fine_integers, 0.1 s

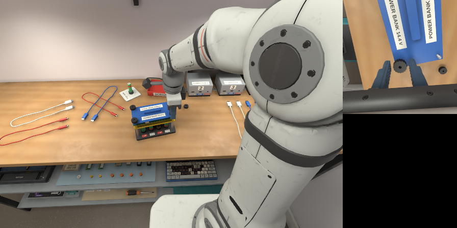R 430 139 118, 0 0 -100, 99 10 0, 33. Base. Camera 2 149 582, 67 -1 -74, -1 -100 0
42953,13893,11810,21027,23307,70,3321,0,0,0

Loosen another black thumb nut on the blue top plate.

42953,13898,11778,26363,17022,56,3320,-3,0,0
